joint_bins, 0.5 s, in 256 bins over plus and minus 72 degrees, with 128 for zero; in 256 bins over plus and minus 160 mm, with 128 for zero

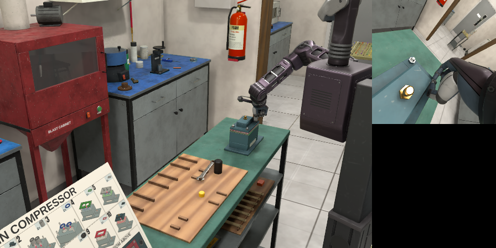R joints 98 35 -130 104 60 -81 143, 494 -222 110, 0 1 -100, 44 -90 -1, 3, tips 14 28 90, 16 49 92, 6 38 53, -9 36 47, -18 35 43. Torso joints 779. Base. Camera -451 1106 775, 67 -63 -39, -68 -73 0

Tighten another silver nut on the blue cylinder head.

128 128 128 128 128 128 128 30 129 125 128 127 133 128 128 127 130 128 129 129 128 128 128 128 128 128 128
